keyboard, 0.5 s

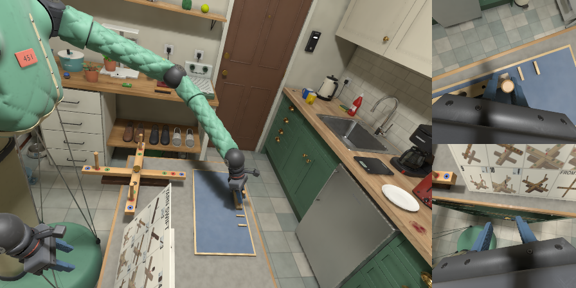R -272 736 370, 47 85 25, 48 0 -88, 50. L 294 803 759, 39 90 -19, -43 0 -90, 26. Camera 872, 12 57 82, 98 -21 0

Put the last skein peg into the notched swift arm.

L> f1 x23
